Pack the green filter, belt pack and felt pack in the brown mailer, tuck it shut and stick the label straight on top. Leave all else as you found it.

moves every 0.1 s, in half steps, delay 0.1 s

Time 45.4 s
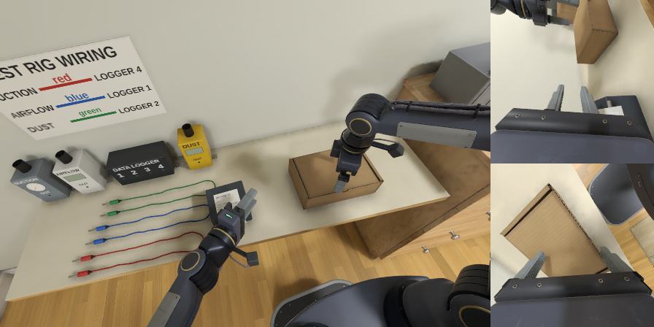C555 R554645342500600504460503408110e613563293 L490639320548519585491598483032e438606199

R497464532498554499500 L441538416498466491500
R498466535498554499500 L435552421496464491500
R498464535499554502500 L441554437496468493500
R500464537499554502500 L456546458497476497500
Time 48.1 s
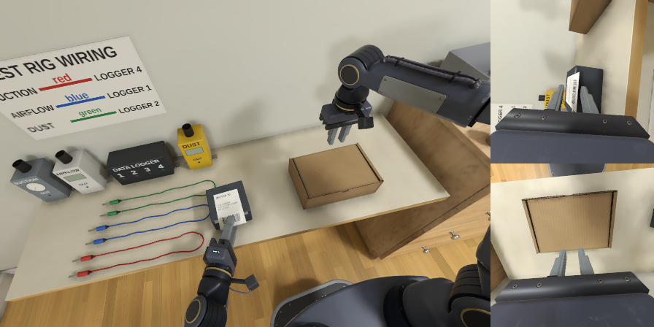C555 R552631359500600500402500479016e603566300 L475652310519519596505598480032e440635180

hold
hold
hold
L502498499499500502468
hold
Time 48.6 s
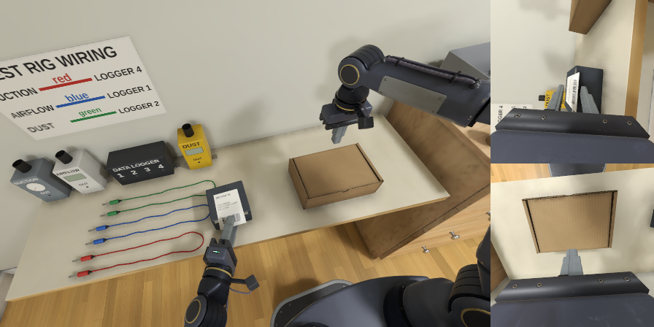C555 R552631359500600500402500479000e603566300 L475652310519519596505598480032e440634180

L502498499500500500500
hold
hold
hold
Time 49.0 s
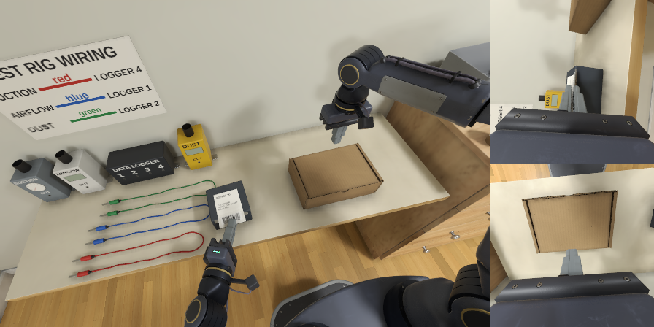C555 R552631359500600500402500479000e603566300 L475652310519519596505598480000e440634180

L502488501
L502468501
L509444505
L521428512500502500500
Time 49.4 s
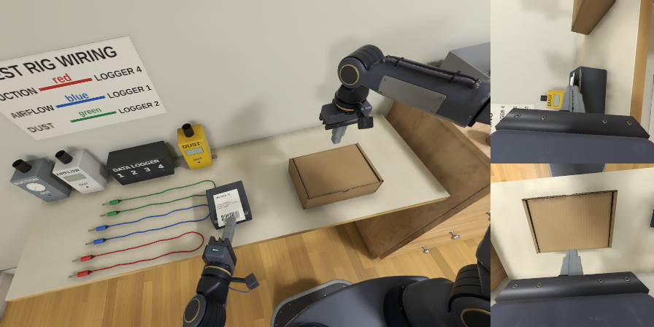C555 R552631360500600500402500479000e602566300 L475648310519519596505598480000e440631180

L542432529502504501500
L565454548502506501500
L583474557502506499500
L592488556
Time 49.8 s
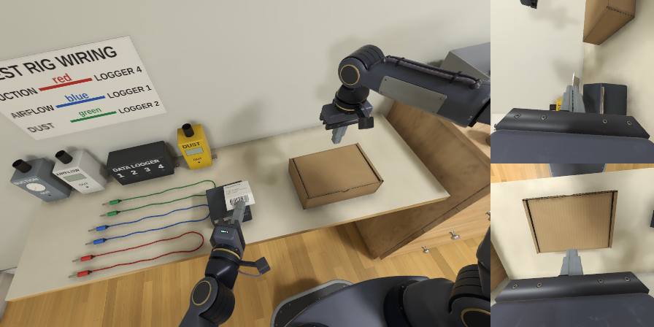C555 R552631359500600500402500479000e603566300 L485637318522519596504598480000e436622190

L596492551500502500500
L599494545e478516679
L603494540500502500500e502506682
L606498535e522502683
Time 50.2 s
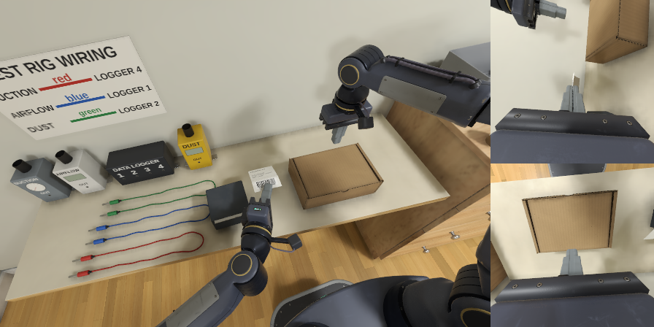C555 R552631359500600500402500479000e603566299 L504636329523518596505598480000e426629224

L606498531e543488675
L608502529e561486670
L607504525499500502500e576484655
L606506522e592490643
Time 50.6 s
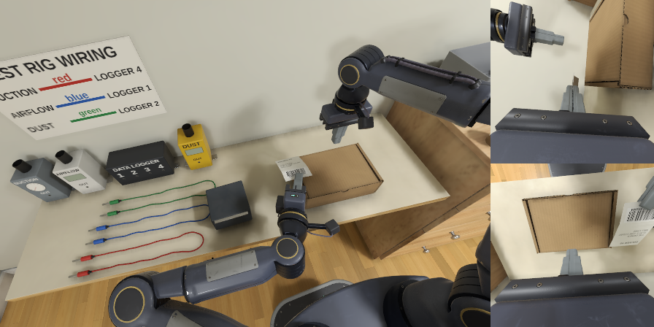C555 R552631360500600500402500479000e603567299 L526636336524518595505598480000e434628261

L605508520e601496627
L607512518e611498613
L598518514e605502591
L581528507500498500500e588512571
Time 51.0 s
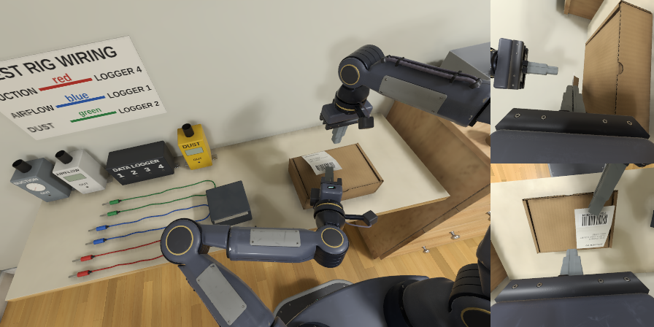C555 R553631360500600500402500479000e603566299 L548638341523519595504598480000e453626288

R501506498 L556534500e567520549
R501522498 L529538492e534524526
R499538498 L507534490e510522509
R499552498 L500526492e499518504
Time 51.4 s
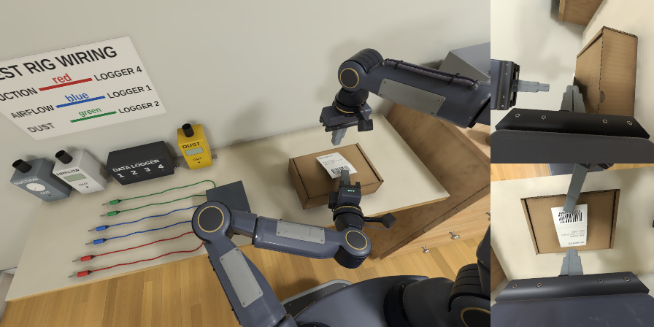C555 R553634360500600500402500479000e603567300 L557646341522519596504598480000e468629299

R501554498 L500516494
R501544498 L501506496
R501526498
R501510498
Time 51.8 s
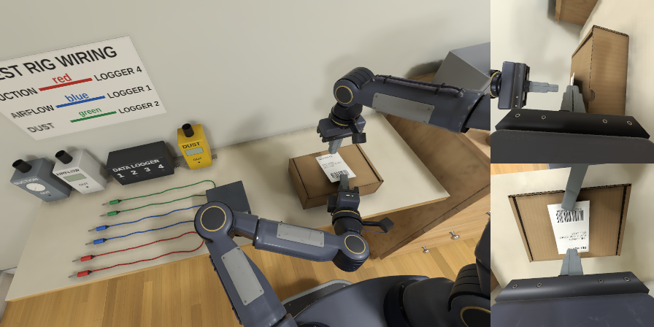C555 R552644360500600500402500479000e602567301 L557649340523519596504598480000e468632300

hold
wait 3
R499498498
R497498497 L499500498
hold
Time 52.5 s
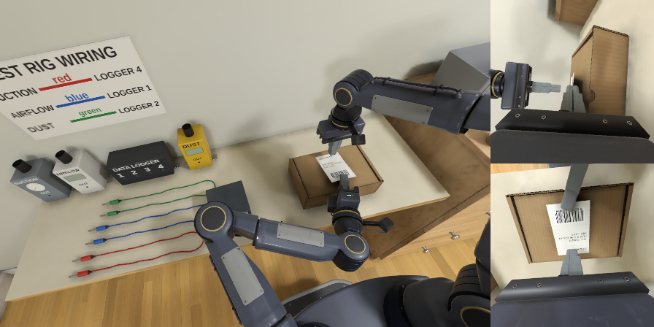C555 R552645360500600500402500479000e602567302 L557649340523519596504598480000e468632300

hold
L501498498
hold
R502512501
R502536501500502500500
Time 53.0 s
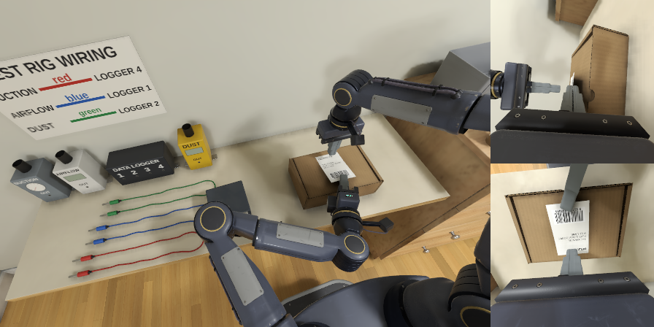C555 R552645359500600500402500479000e602567302 L557649340523519596504598480000e468632300

R504550501
R502544501
R501526498
hold
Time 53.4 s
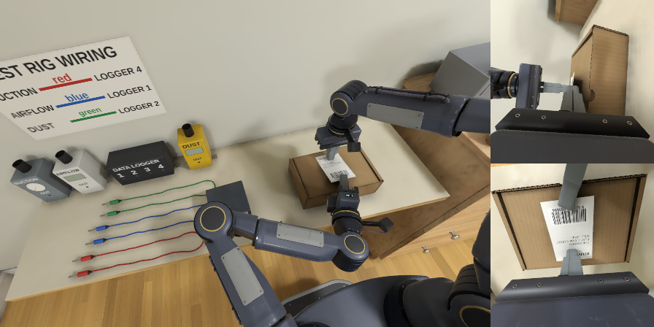C555 R552653360500600500402500480000e601569304 L557649340523519596504598480000e468632300

R501508498
hold
hold
L501498498499500502514
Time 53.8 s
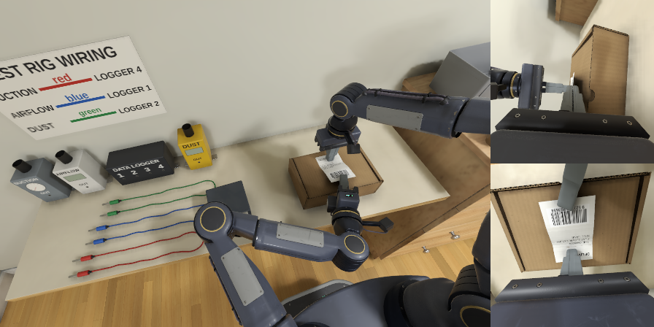C555 R552654360500600500402500480000e601569304 L557649340522519596504598480000e468632300

hold
hold
hold
hold
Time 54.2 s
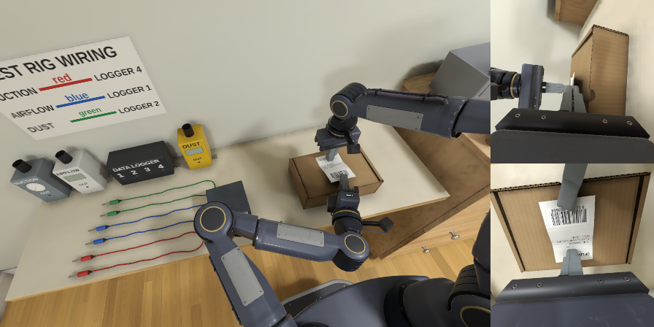C555 R552654360500600500402500480000e601569304 L557649340522519596504598480008e468632300

hold
L494498492
L486498483
L473496471
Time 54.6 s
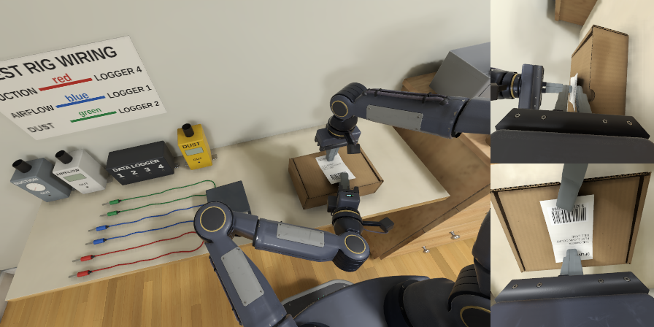C555 R552654360500600500402500480000e601569304 L557649340522519596504598480014e468632300

L461492464
L444484463e441494460
L428472467
R501496498 L418466474
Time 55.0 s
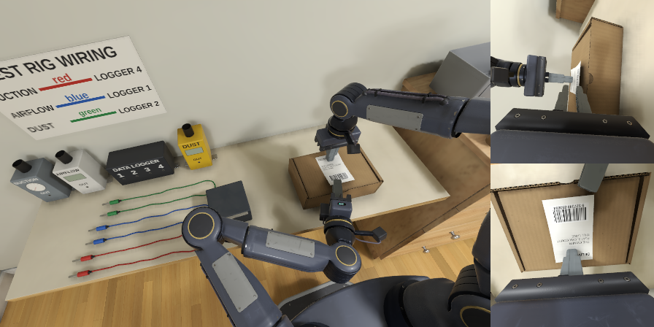C555 R552654360500600500402500480000e601569304 L549647333523519596504598480014e460630294

R501476498 L412460474
R504468478 L414460475e403480374
R510478443 L414458473
R512506437 L426464476
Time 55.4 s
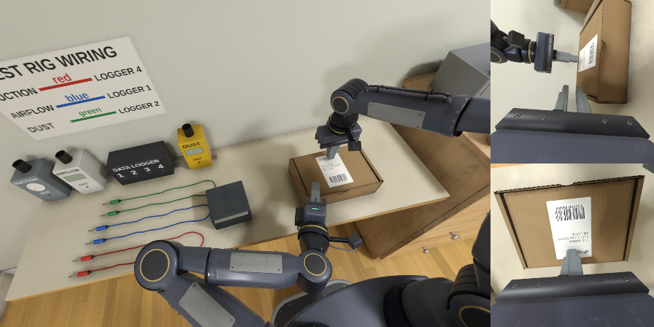C555 R553650359500600500402500480000e602568302 L531640328522519596504598479014e441625273

R509530463 L441472481
R505534491 L463482491
R502520499 L484492497
R502496499
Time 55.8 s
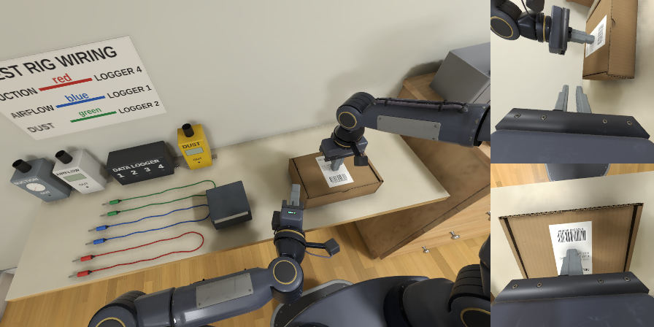C555 R554654351500600500402500480000e605566298 L519634324522519596504598479014e430622249

R502474499
R506466481
R512480443
R514508435
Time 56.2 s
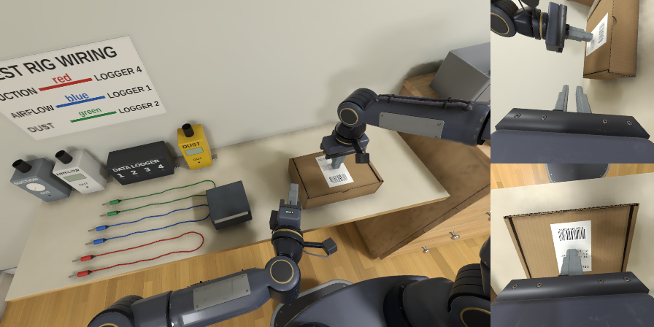C555 R554650350500600500402500480000e606565296 L518634324522519596504598479014e430623248

R509530461 L501498498
R503532490
R501520498
R501496498
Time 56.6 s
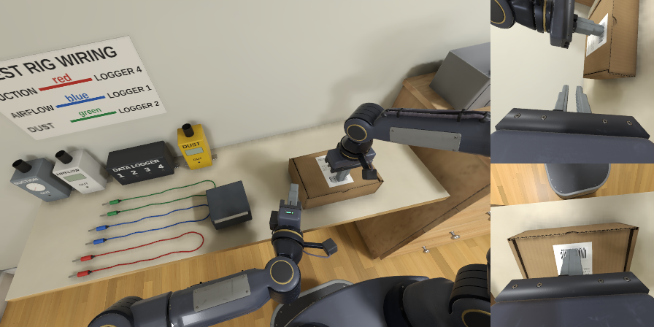C555 R556654341500600500402500480000e609563293 L518634324522519596504598479014e430623248

R501478498
R500468500
hold
R502494499
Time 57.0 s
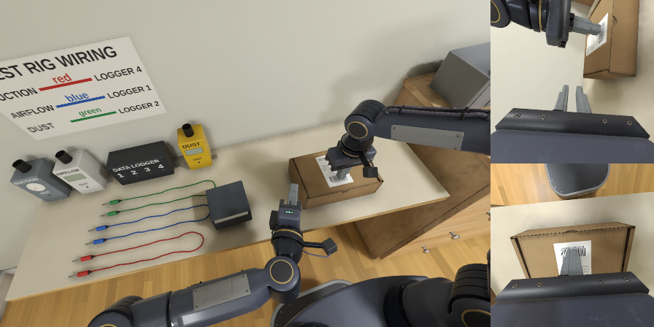C555 R556651341500600500402500480000e609563292 L518634324522519596504598479014e430623248

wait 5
R502500499
hold
hold
hold
R502498499500500500540 L502498499500500500540
R502498499500500500540 L502498499500500500540
R500498500500500500540 L501498498500500500540
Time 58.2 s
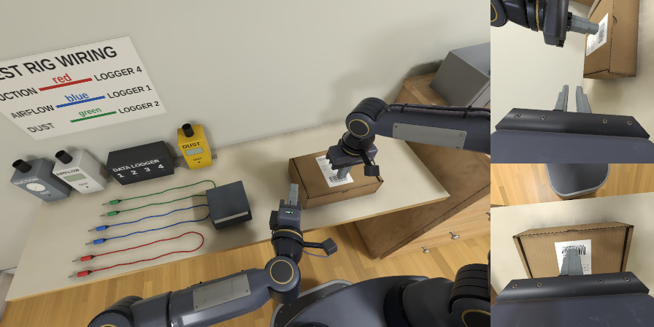C555 R556650341500600500402500480000e610563292 L518634324522519596504598479014e430622248

R500500500500500500540 L501500498500500500540
R501500498500500500538 L501500498502500501540
L502500499502500501540
L502498499500500500527
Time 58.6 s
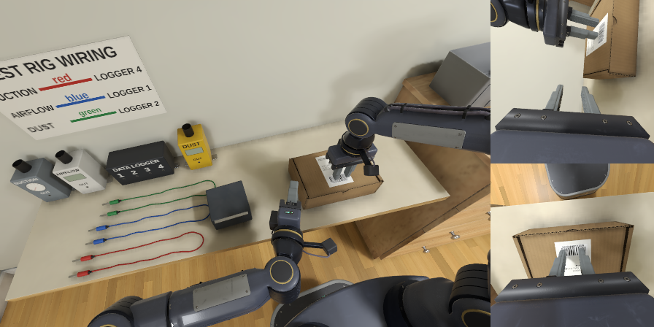C555 R556650341500600500402500480032e610563292 L518634324522519596504598480043e430623248

hold
hold
hold
R502508499
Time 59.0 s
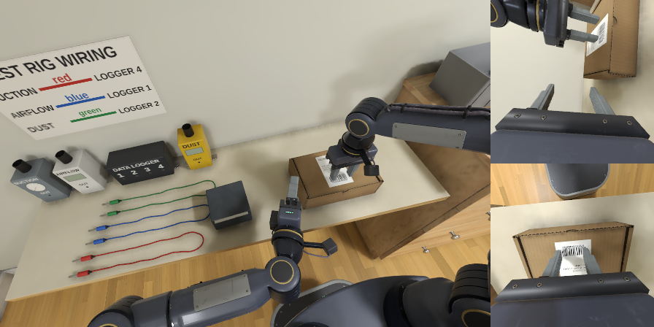C555 R556650341500600500402500480041e610563292 L518634324522519596504598480070e430623248

R502528501
R502532501
R502520501 L501500498
R502496499
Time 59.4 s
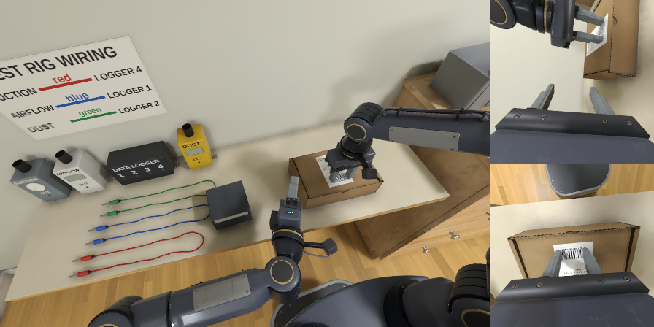C555 R556654342500600500402500480041e609563293 L518634324522519596504598480070e430623248

R502476499
R497468518
R489476551
R489504559
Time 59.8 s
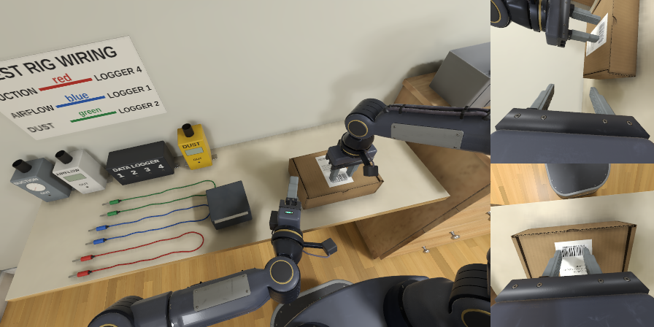C555 R556651343500600500402500480041e609563292 L518634324522519596504598480070e430623248

R494530536
R500532508
R502518499
R502498499
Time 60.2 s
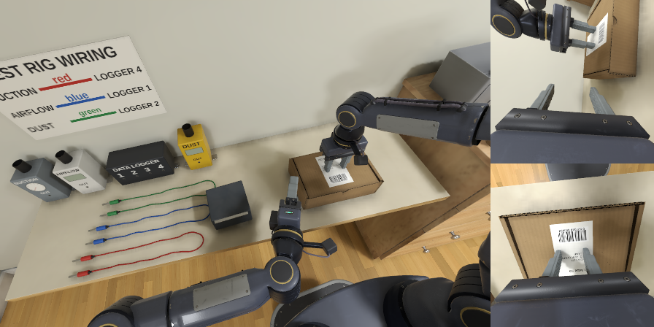C555 R554654351500600500402500480041e605566298 L518634324522519596504598480070e430623248

R502476499
R497468518
R489476551
R489506559
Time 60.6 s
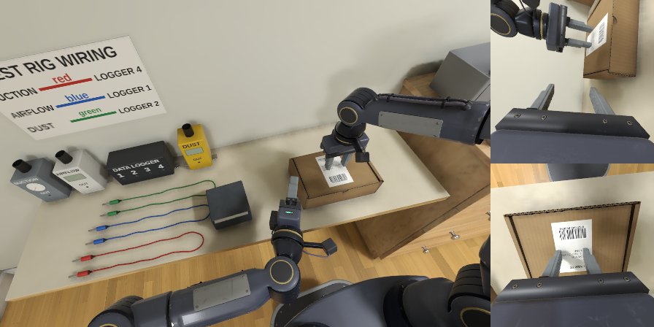C555 R554650352500600500402500480041e605566298 L518634324522519596504598480070e430623248

R494530534
R500532508
R503518497
R503498497
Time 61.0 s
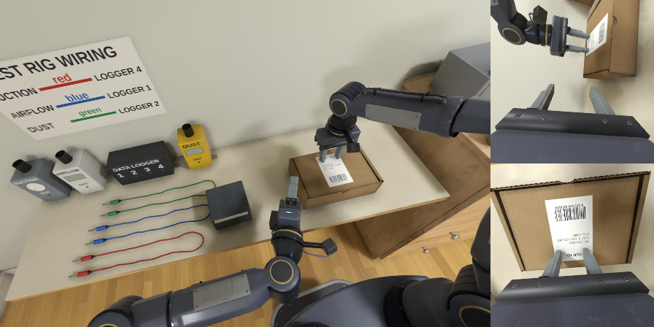C555 R552654360500600500402500480041e601569304 L518634324522519596504598480070e430623248

R503478497
R509450492
R515426484
R521418477
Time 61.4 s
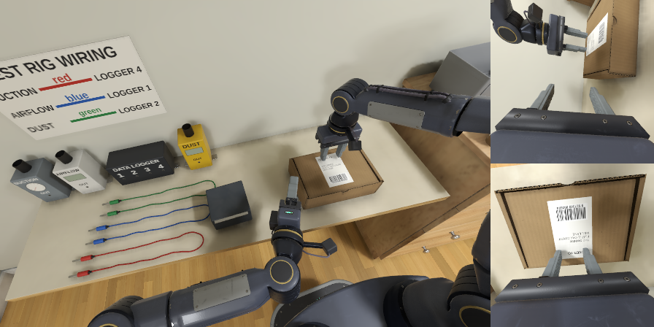C555 R553649360500600500402500480041e602568302 L518634324522519596504598480070e430623248

R526418474
R526428474
R520444481
R512462487
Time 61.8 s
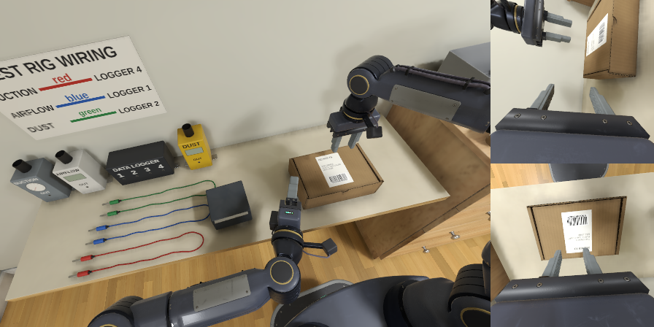C555 R558634355500600500402500480041e607564295 L518634324522519596504598480070e430623248

R506482493
hold
hold
hold
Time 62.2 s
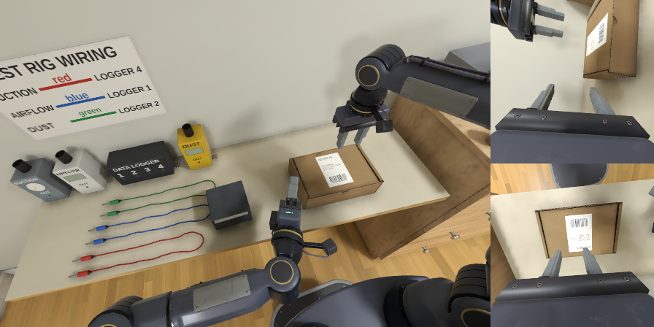C555 R559629354500600500402500480041e609564293 L518634324522519596504598480070e430623248

hold
hold
hold
hold
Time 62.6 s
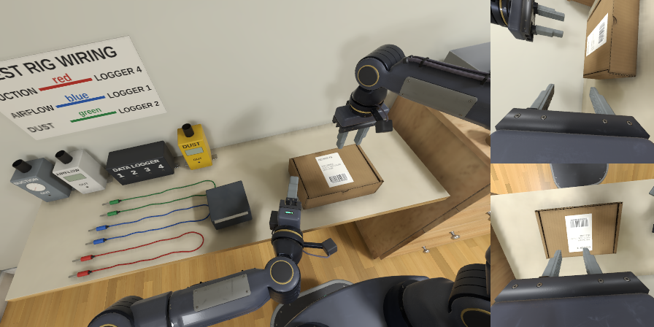C555 R559629354500600500402500480041e609564294 L518634324522519596504598480070e430623248

hold
hold
hold
hold
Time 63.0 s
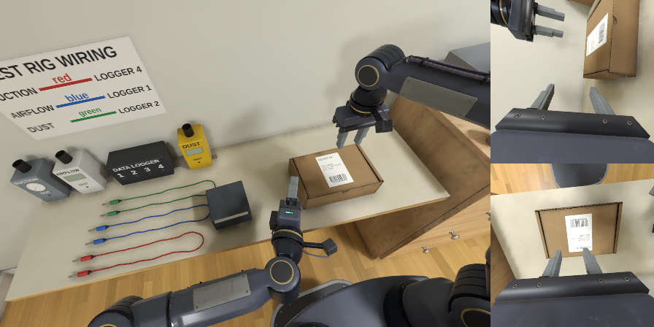C555 R559629354500600500402500480041e609564294 L518634324522519596504598480070e430623248

done
